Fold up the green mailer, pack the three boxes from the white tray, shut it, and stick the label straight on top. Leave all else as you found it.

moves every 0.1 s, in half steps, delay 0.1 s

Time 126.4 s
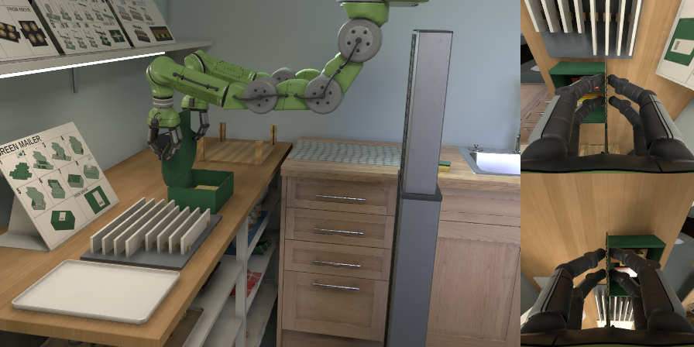C516 R445602735494599488598503479001t518493647i518510647m482509648r482492648e525553730 L431603667500599513402497521001t518507647i518491647m482490646r482509646e506552639

R504500501t500511494i500483491m500480490r500520490 Lm500504500r500495500
R505504503t500522487i500468480m500465478r500535478 L504498501t500495498i500508497m500506497r500493497
Rt500531479i500459468m500457467r500544466 Lt500483491i500525487m500523487r500477487
Rt500529480i500460470 L504498501t500473483i500538475m500537474r500464473
Rm500458468r500542467 Lt500471480i500540470m500540469r500460468
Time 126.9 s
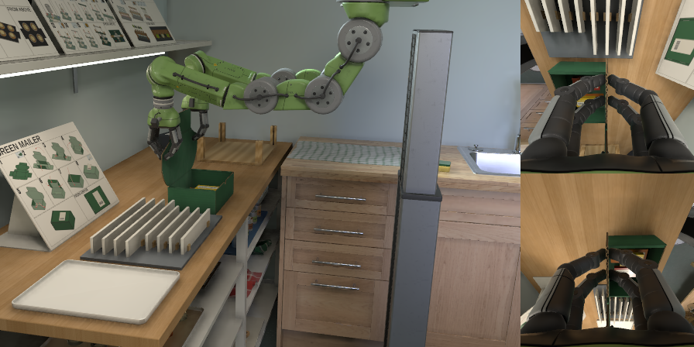C516 R445603735494599488598503479000t518495646i518507646m482507646r482494646e525554730 L431603667500599513402497521000t518506646i518492646m482492646r482506646e506553640

Rr500541468 Li500539471m500539471r500461470
R504500501500504500500 L504496499500496500500t500472481
R508500498500520500500 L508498500500480500500
R514500497500538500500 L514498499502462500500
R517500494500548500500 L518498500502452500500
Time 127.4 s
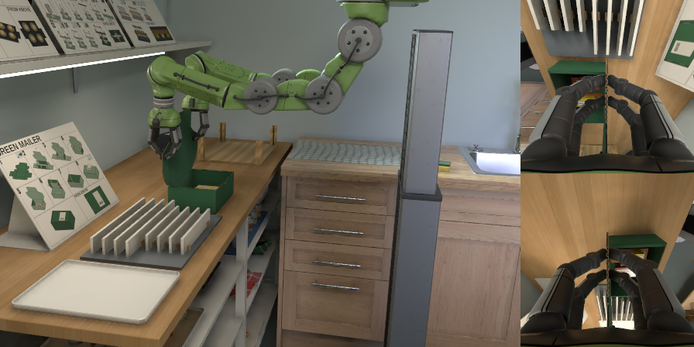C516 R446603736494599488596503474000t518495646i518507646m482507646r482495646e525554730 L431603667499599512401497515000t518505645i518493645m482493645r482505645e506553640

R519500492500552500500 L520498500502448500500
R516500491500552500500 L519498502502448500500
R514500491498552500500 L517498505502450500500
R514500489498552500500 L517498505502450500500
R514502487498550500500 L516498507502450500500
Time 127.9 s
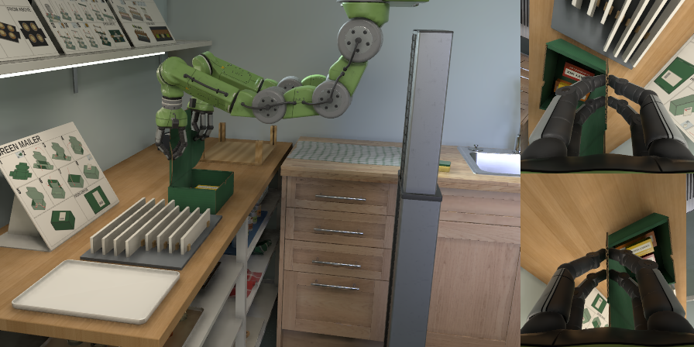C516 R449603734489599491576503435000t518495646i518507646m482507646r482495646e531561728 L435603667493599512404497471000t518505645i518493645m482493645r482505645e512560639

R512502487498550498500 L516498507502450500500
R510500488498550498500 L516498509502450500500
R509500486500552500500 L514498509502448500500
R509502484500552500500 L513500512502448500500
R507502484498550500500 L513500512502450500500
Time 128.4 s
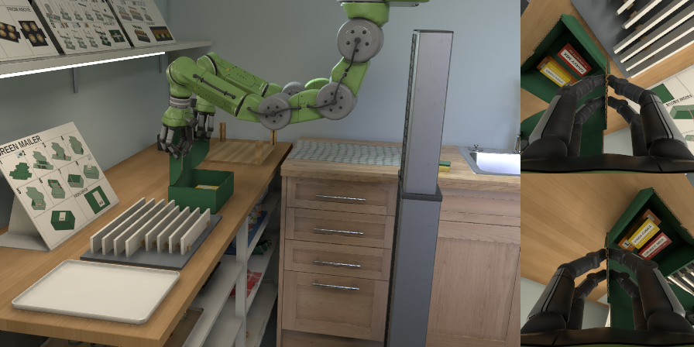C516 R451603731485599496539502408000t518495646i518507646m482507646r482495646e534565726 L439603669489599509427498432000t518505645i518493645m482493645r482505645e516564640

R505502485498550500500 L511498512504450499500
R507502484498550502500 L511498514504450501500
R507502484497550505500 L513500514503450505500
R510504482498550509500 L517502513506450509500
R515506483498548513500 L520504510507452513500
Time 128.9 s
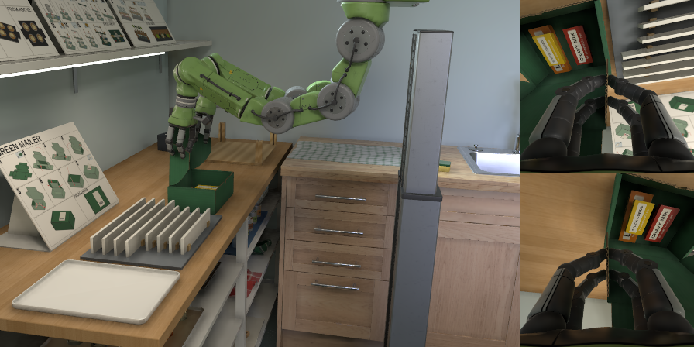C516 R453603727483599502495501400000t518495646i518507646m482507646r482495646e536569723 L441603672484599505464499407000t518505645i518493645m482493645r482505645e519568643

R523512483501540522500 L528508507510460520500
R531518483501532533500 L535514503510468531500
R540526486504520540500 L545522499512480538500
R545532489507510545500 L546528495511490545500
R545538491510502549500 L545534493510498549500
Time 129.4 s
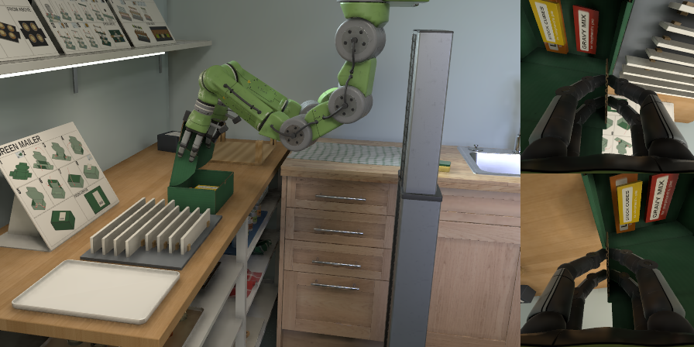C516 R458606723463592510463496407000t518495646i518507646m482507646r482495646e551581719 L448606673462592505496504400000t518505645i518493645m482493645r482505645e535581639

R542544494512496549500 L541538492508504551500
R536546497514492548500 L535540491506508550500
R533548499516490548500 L531544490504510550500
R531552500518490547500 L527548490503510553500
R526552499517492545500 L525546491502508551500
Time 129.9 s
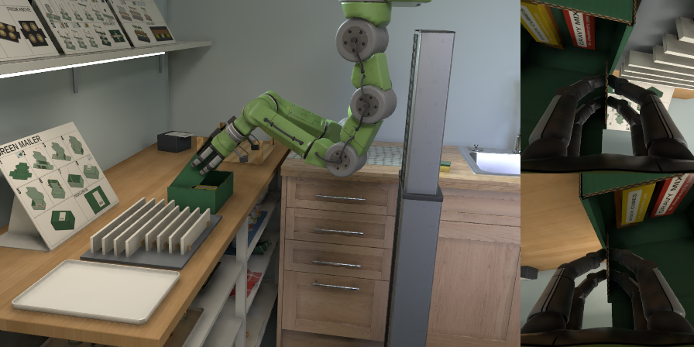C516 R467615722428567518469492405000t518495646i518507646m482507646r482495646e586594720 L456615671427567513490508401000t518505645i518493645m482493645r482505645e565594625

R518538498513494534500 L519534494501506536500t500473482m500540470
R512524498506496519500 L510520498500504520500
hold
L500502500
hold
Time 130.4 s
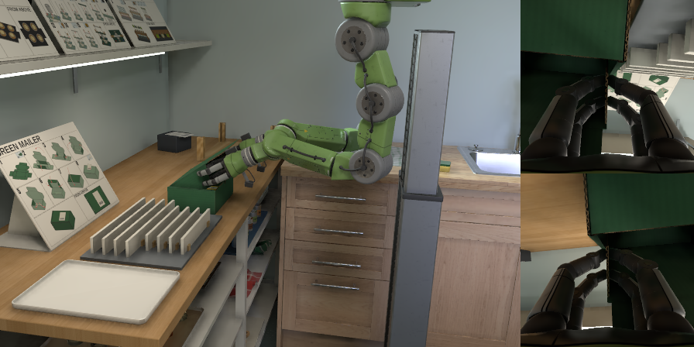C516 R471622722413546520475494403000t518495646i518507646m482507646r482495646e601595722 L460622670413546517483506402000t518505645i518493645m482493645r482505645e578595616

hold
Rt500516491i500478487m500476487r500523487
Rt500501500i500499500m500499500r500501500
Rt500499500i500501500m500501500r500499500
Rt500499500i500501500m500501500r500499500
Rt500499499i500501499m500501499r500499499
Rt500498499i500502499m500502499r500499499
Rt500492499i500508500m500508499r500490499
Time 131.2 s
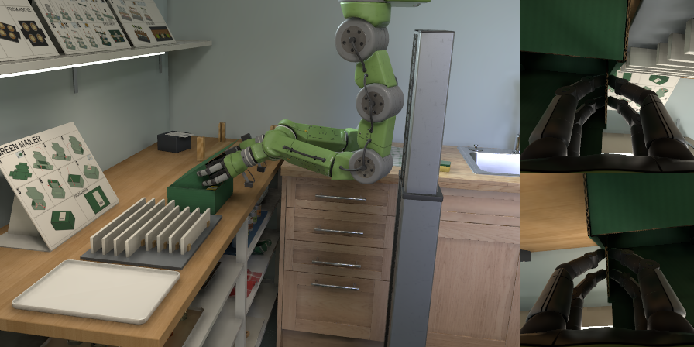C516 R471622721413546520475494403001t518491647i518509646m482509647r482492647e601595722 L460622670413546517483506402000t518505645i518493645m482493645r482505645e578595616

Rt501484500i500514501m500514500r500483500
Rt501478500i500518501m500517501r500480500 L504500501500500502500
Rt501480500i500519501m500519501r500481501
Rt500484500i500520500m500519500r500482500 L502500500
Rt500488500i500517500m500517500r500485500
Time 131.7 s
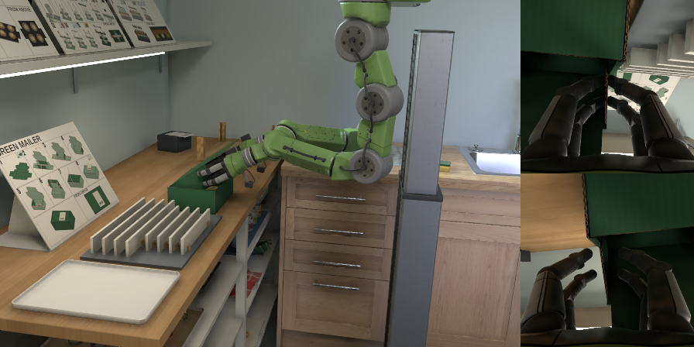C516 R471623721413546519475494403047t519466646i518529647m482529647r482470647e601595722 L460622670413546517483506402000t518505645i518493645m482493645r482505645e578595616

hold
Ri500505500
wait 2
Rr500499500
hold
R520488496502498500500
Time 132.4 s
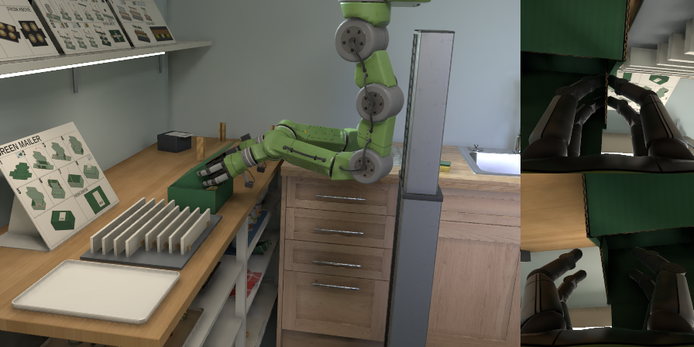C516 R471622721413546519475494403069t519457646i518542647m482543647r482458646e601595722 L460622670413546517483505402000t518505645i518493645m482493645r482505645e578595616

R551466492506496499500
R566460513510504498500
R552474557516522497500
R536484587520536496500
R531484592522542496500
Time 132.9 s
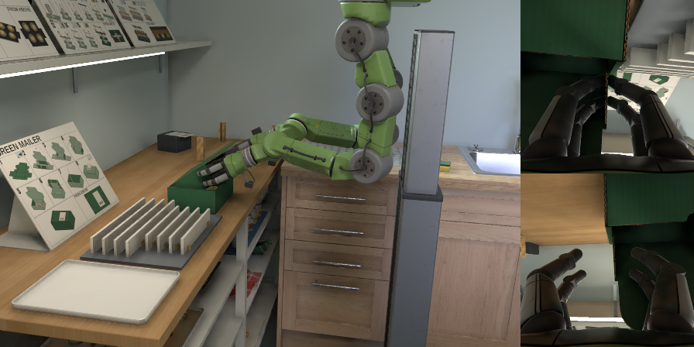C516 R481617726415546526471501404069t519457646i518542647m482543647r482457646e609593724 L460622670413546517483505402000t518505645i518493645m482493645r482505645e578595616

R529472572512530487500
R527456543495506476500
R526440519483488469500
R527430501479480468500
R525426491479478468500
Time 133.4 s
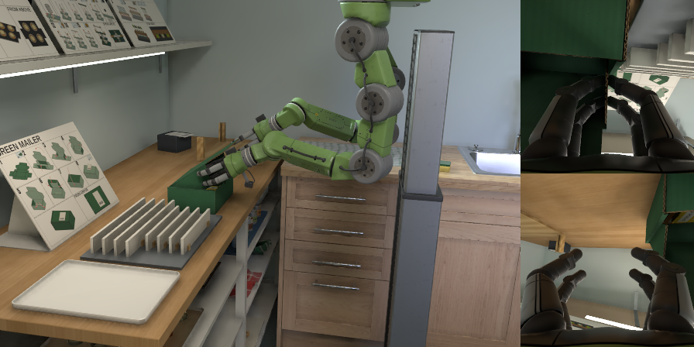C516 R489608741428557539459510410069t519457646i518542647m482543647r482457646e609592721 L460622670413546517483505402000t518505645i518493645m482493645r482505645e578595616

R522428487477476466500
R514436471479480466500
R503448444483486465500e406464507
R491464414486492464500
R479480390489496466500
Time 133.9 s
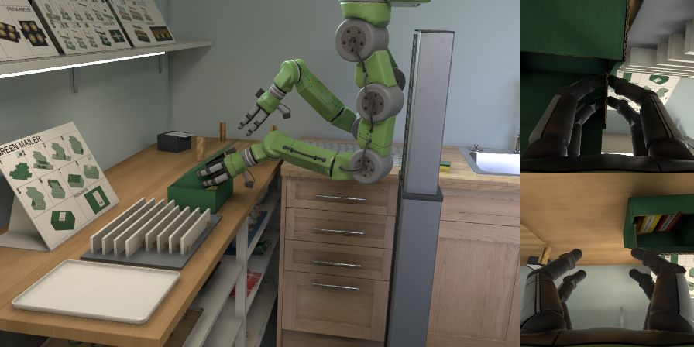C516 R494592734443581515477502403069t519457646i518542647m482543647r482457646e591587720 L460622670413546517483505402000t518505645i518493645m482493645r482505645e578595616

R474492375492498469500
R472498371492500471500
R471510379492500473500
R468532392496500478500
R472542422497500486500
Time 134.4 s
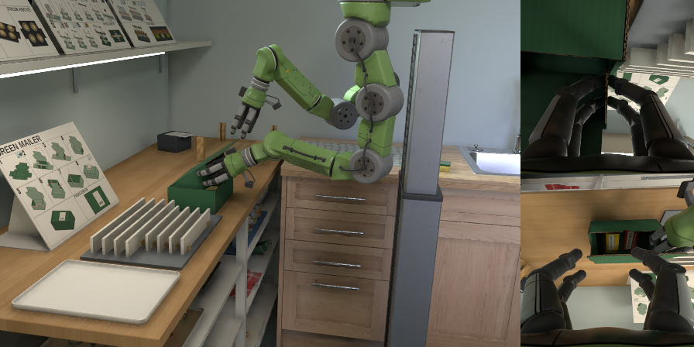C516 R488591703467594507479500402069t519457646i518542647m482543647r482457646e569576715 L460622670413546517483505402000t518505645i518493645m482493645r482505645e578595616

R482536463497500495500
R494520493 Lt500473483m500540469
R501508504
hold
hold
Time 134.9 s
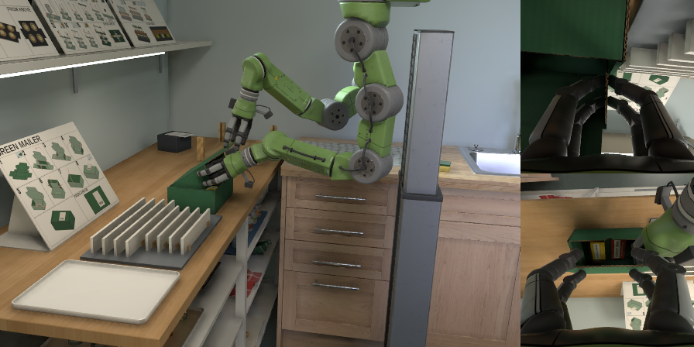C516 R483599693473596506479500402069t519457646i518542647m482543647r482457646e563577711 L460622670413546517483505402000t518505645i518493645m482493645r482505645e578595616

R502500500
hold
Lt500486492i500522488m500523487r500479487
Lt500499500i500501500m500501500r500499500
Lt500501500i500499500m500499500r500501500
Lt500501500i500498500m500499500r500501500
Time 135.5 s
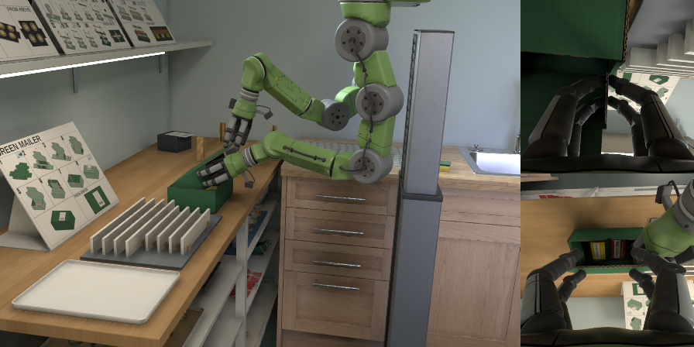C516 R483599693473596506479500402069t519457646i518542647m482543647r482457646e563577711 L460622670413546517483505402000t518507646i518492646m482492646r482507646e578595616

Lt500501499i500498499m500499499r500501499
Lt500502499m500498499r500502499
Lt500509500i500491501m500491500r500510500
L502498502t500517500i500485501m500485501r500516501
Lt500522500i500483501m500483501r500518501
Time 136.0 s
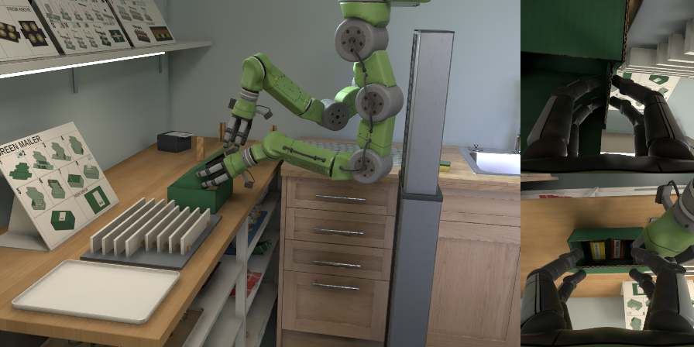C516 R483599693473596506479500402069t519457646i518542647m482543647r482457646e563577711 L460622670413546517483506402011t518514646i518486646m482486646r482512646e578595616

Lt500512501m500489501
Lt500504500
Lt500498500
hold
hold
L520486496498502500500
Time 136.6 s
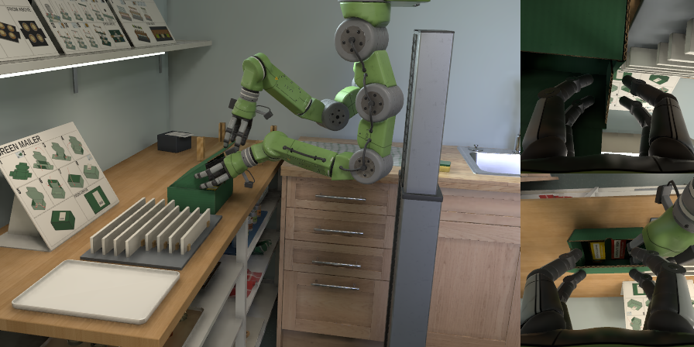C516 R483599693473596506479500402069t519457646i518542647m482543647r482457646e563577711 L460622670413545517483506402040t518528646i518472646m482473647r482528646e578595616

L549466490496504501500
L554462464490494502500
L526476429484478503500
L498488402480464502500
L487494395480458502500
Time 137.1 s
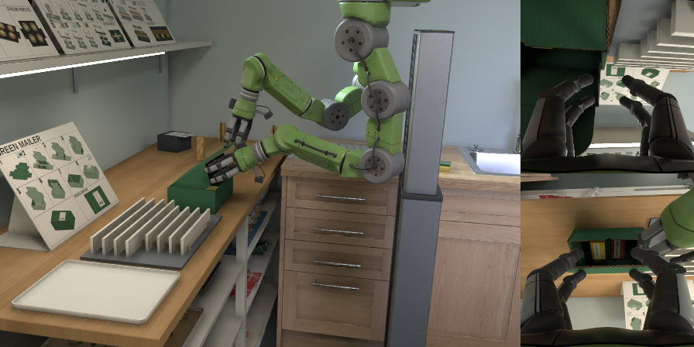C516 R484599693473596506479500402069t519457646i518542647m482543647r482457646e563577711 L467616659411545507491497400040t518528646i518472646m482472647r482528646e585593611

R502506500 L474498405482470491500
R508514500500500498500 L456500427488492472500
R512520500 L439500451493510456500
R514524499500500498500 L432498475498518451500
R514524497499500496500 L424500499502518449500
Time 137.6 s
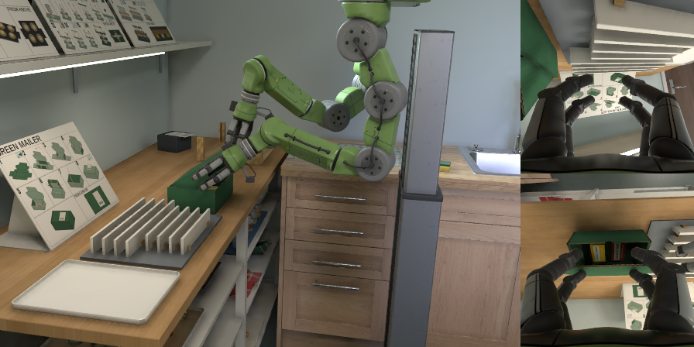C516 R485601693474596506479500402069t519457646i518542647m482543647r482457646e564578712 L458616640420559490502486401040t518528646i518472646m482472647r482528646e579593619

R514524497 L417502523504514448500
R512524498499500496500 L415502544504512448500
R512524500 L422502557503510446500
R514524499499500496500 L435500572504508452500
R516524499 L450498594504504460500
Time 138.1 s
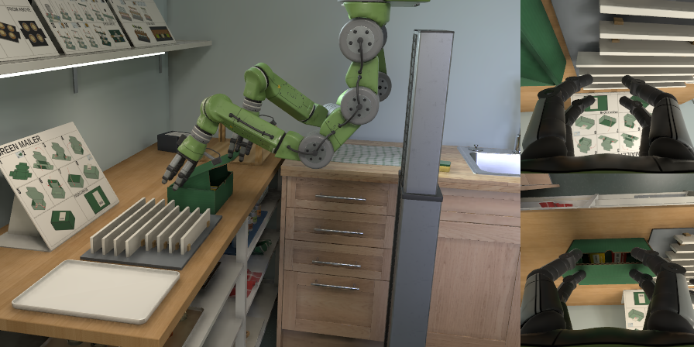C516 R487607692477597505479500402069t519457646i518542647m482543647r482457646e567581712 L438619647454589501483492402040t518528646i518472646m482472647r482528646e539586630

R516524499 L464498612501502465500
R514522499500500498500 L472496622500502469500
R512524500 L484504622501502475500
R510524498 L500518620501502485500
R512524498m500499500 L509528592501500494500
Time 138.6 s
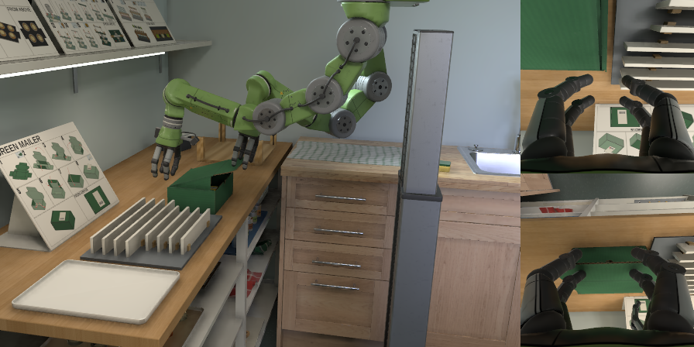C516 R490614692479598505479500402069t519457646i518542647m482543647r482457646e570584713 L429619676484599502480499402040t518528646i518472646m482472647r482528646e511566646

R512524498 L510530547
R512524498500500498500 L506530509
R511524496 L504530497
R507518496 L501522496
Li500500501
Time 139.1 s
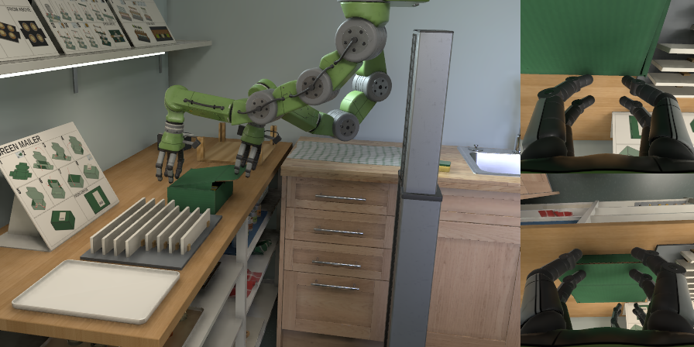C516 R493620691479598504479500402069t519457646i518542647m482543647r482457646e573587714 L430627688487599502480500402040t518528646i518472646m482472647r482528646e508562653

hold
Lt500500501
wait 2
Rm500501500 Li500499501
R500502500
R498502500
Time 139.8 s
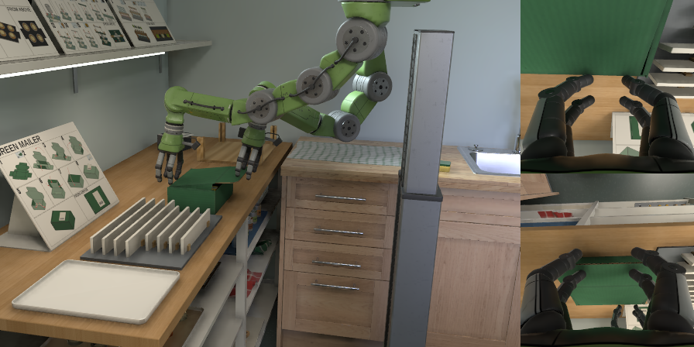C516 R493621691479598504479500402069t519457646i518542647m482542647r482457646e573587714 L430627688487599503480500402040t518528647i518472646m482472647r482528646e507562653

Li500499501
hold
hold
R504522499
R506544499
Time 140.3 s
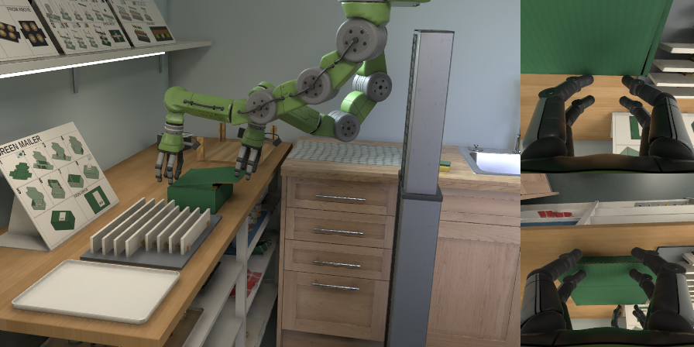C516 R493622691479598504479500402069t519457646i518542647m482543646r482457646e573587714 L430627688487599503480500402040t518528647i518472646m482472647r482528646e507562653

R506552499
R504546499
R502540500
R504538499m500500501 Li500498502
R510536498
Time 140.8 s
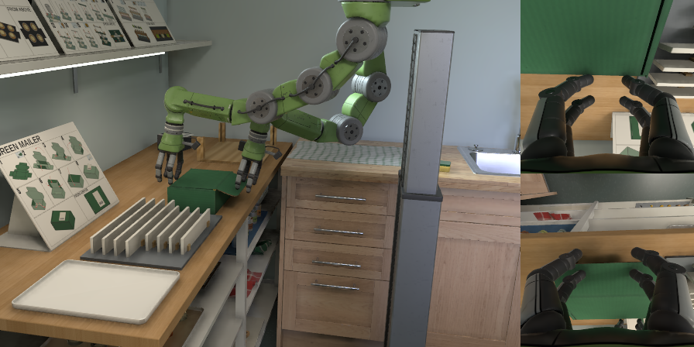C516 R493633691479598504479500402069t519457646i518542647m482543646r482457646e576590715 L430627688487599503480500402040t518528647i518473646m482472647r482528646e507562653

R516534497 Lt500500499
R516534499
R512532498 Li500497501
R500514500
R490490502m500499500 Lt500500501
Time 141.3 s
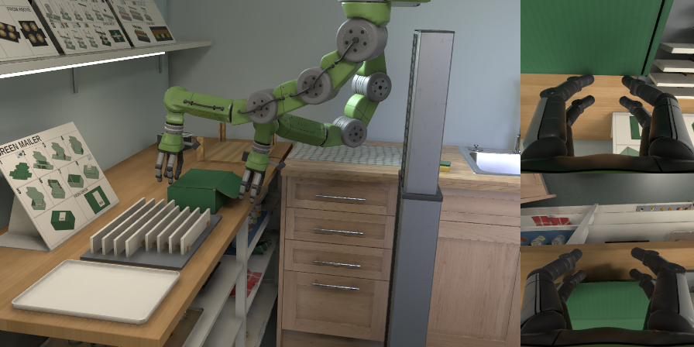C516 R496641690480598504479500402069t519457646i518542647m482544647r482457646e579592716 L430627688487599503480501402039t518528646i518473647m482472647r482528646e507562653

R482476504 Li500496501
R474470503
R467464507
R461458508
R457456509
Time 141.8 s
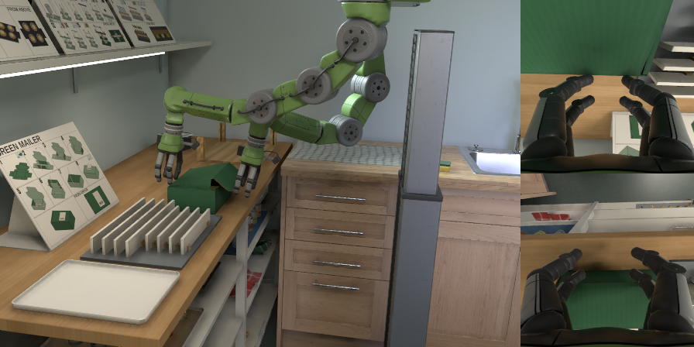C516 R491635692480598504479500402069t519457646i518542647m482543647r482457646e576591715 L429627688486599503480500402040t518528647i518472647m482472647r482528646e507562653

R453458510
R449464510501500504500r500501500
R449474510502500508500m500500499
R459494508502500512500 Lt500501499
R471510506503502514500
